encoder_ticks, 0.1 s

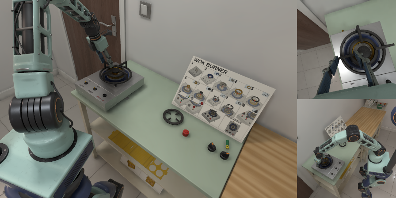R joints -31 39 -19 92 2 36 36, 625 127 149, 28 -11 -95, -34 -94 1, 62. Torso joints 376. Base. Camera -206 -373 739, 71 18 -68, 32 -95 7
1700,2497,1831,3093,2066,2461,2457,62,376,0,0,2048

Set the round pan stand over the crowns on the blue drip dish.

1697,2498,1828,3092,2063,2463,2460,53,376,0,0,2048
